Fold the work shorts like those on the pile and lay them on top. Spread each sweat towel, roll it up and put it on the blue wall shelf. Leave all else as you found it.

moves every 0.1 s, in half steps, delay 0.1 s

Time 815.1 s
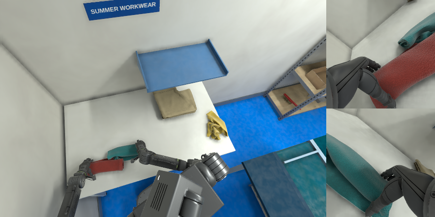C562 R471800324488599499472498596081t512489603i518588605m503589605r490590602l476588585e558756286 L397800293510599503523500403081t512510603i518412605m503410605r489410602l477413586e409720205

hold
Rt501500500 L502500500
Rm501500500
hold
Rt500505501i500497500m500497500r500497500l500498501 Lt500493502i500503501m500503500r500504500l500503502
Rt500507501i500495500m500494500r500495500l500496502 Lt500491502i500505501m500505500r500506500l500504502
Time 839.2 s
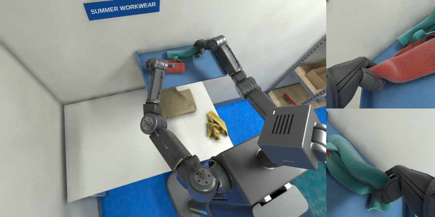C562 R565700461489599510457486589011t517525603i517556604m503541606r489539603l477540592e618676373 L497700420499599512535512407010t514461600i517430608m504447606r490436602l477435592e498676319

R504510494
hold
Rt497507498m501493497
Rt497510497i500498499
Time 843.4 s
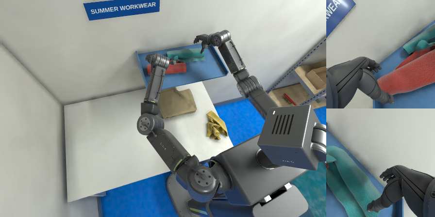C562 R566688460487598513457483589071t513498605i517581605m503581605r490581602l477581590e620674374 L497688418497598517535517408071t512503604i518419606m503419605r489419602l477418589e495672318

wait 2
R502498494500502500500t500505500i500494500m500494500r500495500l500495502 L514498493502502500500t500494500i500505500m500506500r500506500l500505502
R501498490t500510500i500488500m500489500r500489500l500489502 L525498488502504500500t500488500i500510500m500511500r500512500l500510503
R503498486498506500500t500511500i500488500m500488500r500488500l500489502 L543500483502508500500t500488500i500511500m500512500r500512500l500510502
R505500484496508500500t500509500i500495500m500495500r500495500l500496500 L557500478504512500500t500499500i500499500m500501500r500505500l500504501
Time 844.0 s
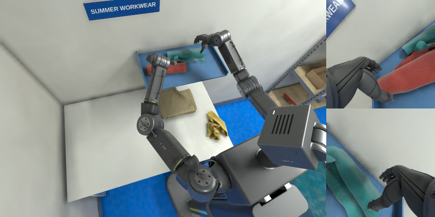C562 R566688459487598513458483589056t513505605i517572605m503573605r490573602l477572592e620675373 L499688418497598518534518408055t512495605i518426606m503427605r489427602l477426592e495674317

R505500482496510500500t500503500i500496500m500496500r500496500l500499500 L566500475504514500500t501492500i500503500m500502500r500504500l500503500
R505502482496510500500t499503500 L570500475504516500500t500499500i500502500m500503500r500502500
R503500482496508500500t500502500l500499500 L572500475504516500500t500496500e502514496
R503500482496508500500t500512498i500494499m500496499 L572500475504516500500i500504500e496504494
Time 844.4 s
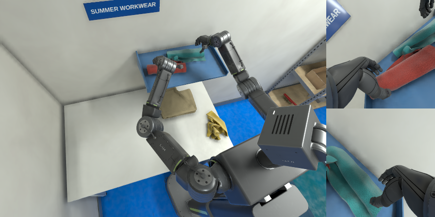C562 R566688457488599512463485592044t513511605i517567605m503568605r490568602l477569592e621677373 L510688414498598520526520406046t513489605i518430606m503431605r489432602l477431592e494677316

R503500482496508500500t500502500i500499500m500499500 L570502475504516500500t500492500e492496495
R503500482494510500500t500498500i500501500 L570502475504516500500t501482497i500509499m500504499e494496496
R503500482496510500500 L570500475504514498500t500501500i500501500m500501500e496494498
R503500482496510500500 L568500475504514498500e496490500
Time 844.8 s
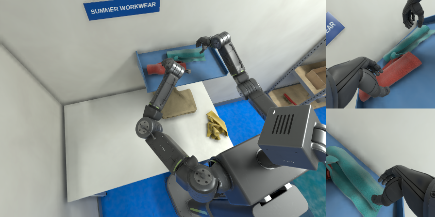C562 R567689454488599509468487594040t513514604i517566605m503566605r490567602l477569592e621678373 L522688411500597523518523404030t513478604i518436605m504435605r489432602l477431592e493677314

R503500484496508500500 L559500478502512500500e498490502
R503500486496506500500 L547500483502510500500m500499500
L529500488
L516500493
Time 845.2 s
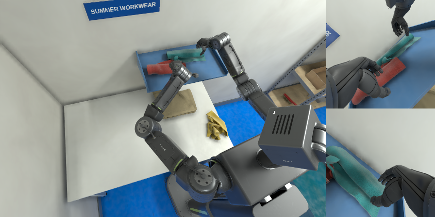C562 R567689452488599508472489595042t513512604i517566605m503566605r490567602l477569592e621679372 L531689408502597525512524404041t512488605i518434606m504434605r489432602l477431592e493676315

L506500496500502500500
hold
R502498496
hold
hold
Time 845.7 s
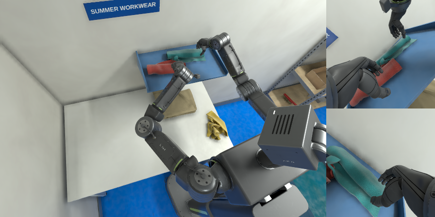C562 R567689452488599508472489595042t513512604i517566605m503566605r490567602l477569592e621680372 L532689408502597525511524404042t512488605i518434606m504433605r489432602l477431592e493676315

B501499502
B503497504
B505495506
B506494507
B507493508
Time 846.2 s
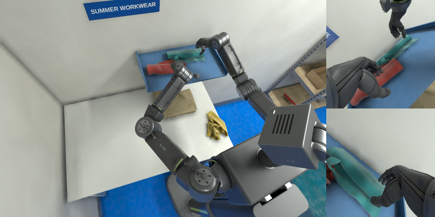C562 R565689453488599507471489595042t513512604i517566605m503566605r490567602l477569592e620679375 L531689408502597525512524404042t512488605i518434606m504433605r489432602l477431592e493676315

B507493508
B506494508
B505495507
B504496506
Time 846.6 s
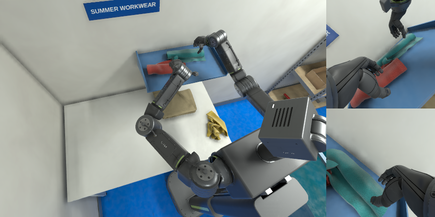C562 R562689457488599507468490594042t513512604i517566605m503566605r490567602l477569592e619680379 L529689411501597525514524404042t512488605i518433606m504433605r489432602l477431592e493676317

B503497504
hold
hold
hold
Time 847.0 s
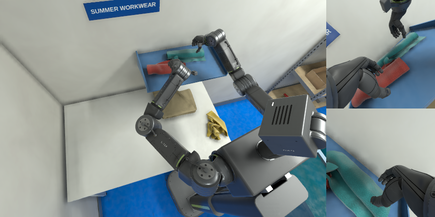C562 R561689458488599507468490594042t513512604i517566605m503566605r490567602l477569592e619680380 L528689412501597525515524404042t512488605i518433606m504433605r489432602l477431592e493676317

hold
hold
hold
hold
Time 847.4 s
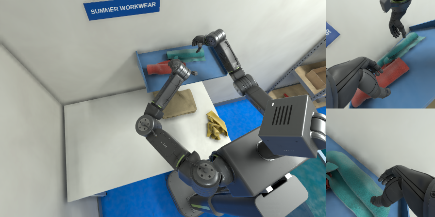C562 R561689458488599507468489594042t513512604i517566605m503566605r490567602l477569592e619680380 L528689412501597525515524404042t512488605i518434606m504433605r489432602l477431592e493676317

hold
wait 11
B503501501
B512505504
B521510508
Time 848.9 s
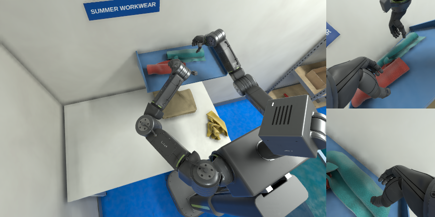C562 R560689458488599507467489594042t513512604i517566605m503566605r490567602l477569592e617679382 L528688412501597525515524404042t512488605i518434606m504433605r489432602l477431592e491676318

B524512509
B520509507
hold
hold
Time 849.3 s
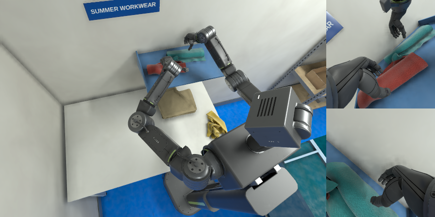C562 R545690465489599506465490593042t513512604i517566605m503566605r490567602l477569592e607680388 L514690418501597524518524405042t512488605i518433606m504433605r489432602l477431592e483676321

hold
hold
hold
hold
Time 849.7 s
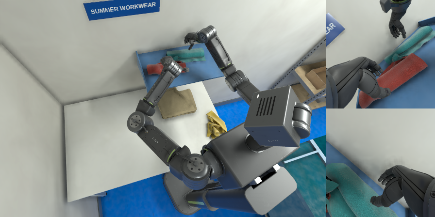C562 R550688462487599507465489593042t513512604i517566605m503566605r490567602l477569592e608680387 L518688415500597525517525405042t512488605i518433606m504433605r489432602l477431592e484676321

hold
hold
hold
hold
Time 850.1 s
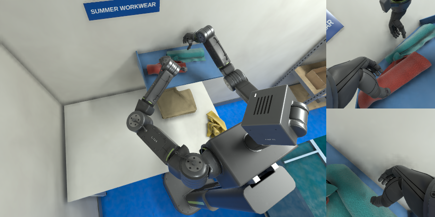C562 R547689464488599507465490593042t513512604i517566605m503566605r490567602l477569592e608680388 L515689417501597524518524405042t512488605i518433606m504433605r489432602l477431592e483676321

hold
hold
hold
R502500502498500498500 L502504500
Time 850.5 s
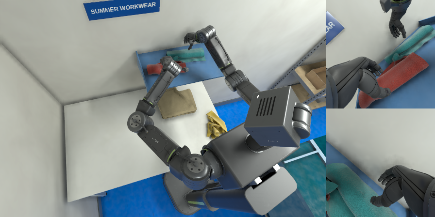C562 R548689463488599507465489593042t513512604i517566605m503566605r490567602l477569592e608679388 L516689416500597525518524405042t512488605i518433606m503433605r489432602l477431592e484676321

R508498503494498496500 L508506499498498500500
R513498509490496495500 L518512499496498498500
R515500513486496495500 L522518500496496498500e511496511
R513506513483496493500 L520524501494496498500e509490511
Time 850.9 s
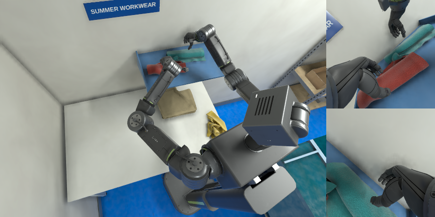C562 R549689465490599503464494593042t513512604i517566605m503566605r490567602l477569592e607676389 L518690417501597523518523404042t512488605i518433606m504433605r489432602l477431592e485676322

R509510509483496493500 L516526501494496498500e509492511
R504522504485496493500e486456507 L512530499494496498500e509498509
R502534500488498495500 L510530499496498498500
R504544498490500497500 L506530498
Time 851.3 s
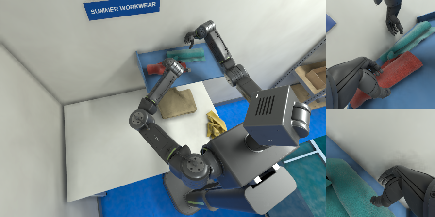C562 R550692466494600493462504592042t513512604i517566605m503566605r490567602l477569592e605669390 L520695417501598520521519404042t512488605i518433606m504433605r489432602l477431592e486676323

R504546498 L506530498498500498500
R502542496496500498500 L504528496
R502532494e500496502 L502522496498500500500
R502518494e500496502
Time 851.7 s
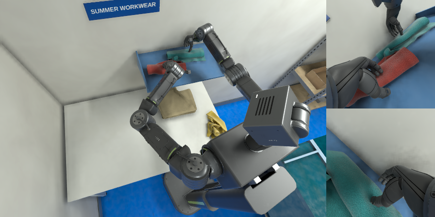C562 R551699467495599489462509592042t513512604i517566605m503566605r490567602l477569592e604670389 L521700417502598519521518404042t512488605i518433606m503433605r489432602l477431592e486678323

hold
R502506496 L500504498
Lr500501500
Li500501499
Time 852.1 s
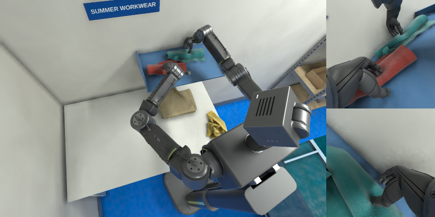C562 R551701466495599488462509592042t513512604i517566605m503566605r490567602l477569592e604670390 L521701417501598519521518404043t512488605i518433606m504433605r489432602l477431592e487678323

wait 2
Lm500501501
hold
R502502496t500504500i500496500m500496500r500496500l500497500 L500502500t500496500i500504501m500504501r500504500l500503500
R503502492t500505500i500495500m500495500r500495500l500496500 L498500504t500495500i500505501m500506500r500505500l500504500
R507502487i500495500m500495500r500495500l500496500 L499500508t500495500r500505500l500504500
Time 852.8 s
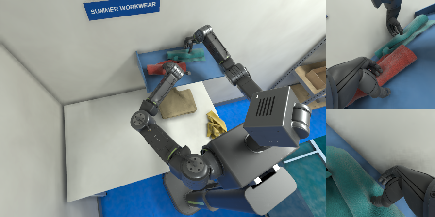C562 R551700466495599488462509592037t512513604i517563605m503563605r490564602l477566592e605670390 L521701417501598519521518404038t512485605i518435606m504435606r490435602l477433592e487678323

R507502485t500505500i500495500m500495500r500495500l500496500 L499500508t500495500i500506500m500506500r500505500l500504500
R505502488t500504500i500496500m500495500r500495500l500496500 L499500508t500495500i500506500m500506500r500505500l500504500
R505504490t500503500i500496500m500495500r500495500l500496500 L499500508t500496500i500506500m500506500r500505500l500504500
R503502490t500503500i500496500m500495500r500495500l500495500 L498500506t500495500i500507500m500506500r500505500l500505500
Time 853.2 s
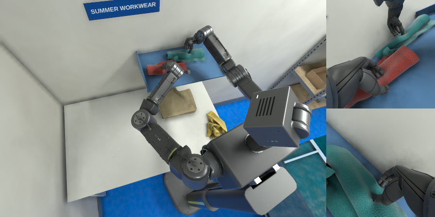C562 R551700464495599489462509592026t513519604i517558605m503557605r490558602l477561592e607672390 L521701419501598519521518404026t513480605i518441606m504441606r490441602l476438592e488677324

R505502488t500503500i500496500m500495500r500495500l500495500 L498500506t500495500i500507500m500506500r500505500l500505500
R505502488i500496500m500495500r500495500l500495500 L498500506t500495500i500507500m500506500r500505500l500505500
R505502490t500502501i500496500m500495500r500495500l500495500 L498500506t500495499i500508499m500506499r500505500l500505500
R505502490t500501501i500496500m500495500r500495500l500495500 L498502506t500494499i500508499m500506499r500505500l501506500
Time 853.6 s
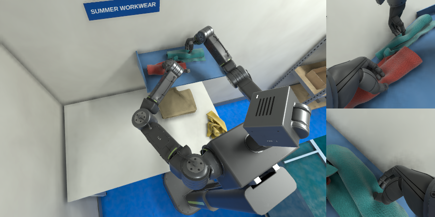C562 R552700463495599489462509592015t513524604i517553605m503551605r490552602l477555592e608674389 L521700421501598519521518404015t513475605i518448606m504447606r490447602l476444592e488677325

R503500490t500502501i500495500m500494500r500495500l500495500 L498502504i500507500m500506500r500505500l501506500
Rt499503501i500495500m500494500r500495500l500495500 Lt500495500i500506500m500505500r500505500l500506500
R502502494t499504500i500494500m500493499r500494500l500494500 Lt500494500i500508499m500505500r500505500l500506500
Rt499505500i500494500m501493499r500494500l500494500 L500502500t500498500i500509498m500506500r500505500l500506500
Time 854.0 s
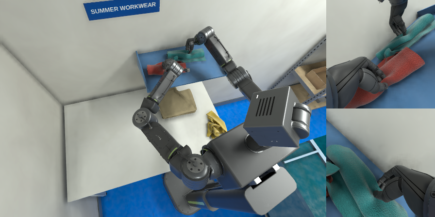C562 R552700462495599489462509592009t513526605i517549606m503547607r490546603l477549592e609675389 L520700421501598519521518404009t512475606i518454606m504453606r489453602l477452592e489677325

Rt499507500i500493500m501492499r500494500l500494500 Lt501498499m500506500r500505500l500506500
Rt499502499i500492498m501492498r500494499l500494500 Lm500506499r500505500l500506500
Ri500491498m500493498l500495500 Lt501493498i499501499m500503499r500506500
R502504496t499510497i500494498m500496497 Lt502486497i499503499
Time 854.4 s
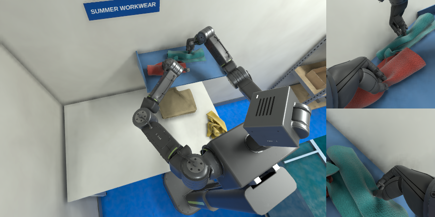C562 R552700462495599489462509592006t514525605i518544606m503542607r490539602l476541592e609675389 L520700422501598519521518404005t512476605i518460605m503458606r489459603l476459592e489677325

Rt500518495i499493497m500495497 Lt502480494i499506497m500503498
Rt501524493i499490496m501494496 Lt503478493i499509497
Rt501523493
hold
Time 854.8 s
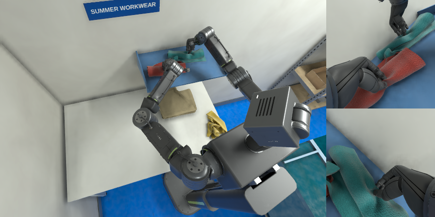C562 R552700462495599489462509592002t514529605i519544606m503542606r490539602l476540592e609675389 L520700421501598519521518404001t512472605i519459605m503458605r489462602l477460592e489677325

Rt501521492 Lt502480493i498510496m501505498
hold
hold
Lt502479493
hold
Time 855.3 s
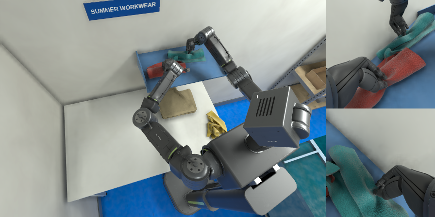C562 R552700462495599488462509592002t514529605i519545606m503543607r490539602l476540592e609675389 L520700421501598519521518404000t512472605i521460605m504458605r489462602l477460592e489677325

R502498498502500500500 L502498500
R502492494506500502500e514506499 L500492500m500506497
R503482490512502505500e530512502 L498484504498500498500
R505472486521500509500e548518505 L498474506
R507468479525500510500e558518504 L497466512496500500500
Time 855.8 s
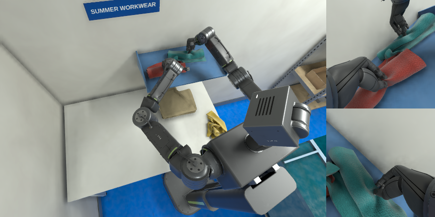C562 R552698462493600495462502592001t514530605i519545606m503543607r490539602l476540592e614677390 L520698422502598518521517404000t512471605i521460605m504459605r489462602l477460592e489675326

R508468473525500510500e564518503 L497464516496500500500e515466519
R510472469525500512500e566514501 L493468521496500498500e514454523
R510478465525500512500e564516497 L492472525496500498500e518454525
R509482463525498512500 L490478529494500498500e526462526
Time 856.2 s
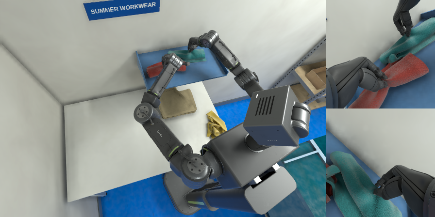C562 R554693458487599510463486592001t514530605i519545606m503543607r490538602l476540592e625680390 L519693426502599515521514403000t513471605i521460605m504459605r489462602l477460592e491669329

R509486461525498510500 L488482533494500498500e532466528
R511490461527500510500 L488490535e536476527
R511496459527500510500 L488494535500500500500
R513502457527500512500 L488500533504500502500
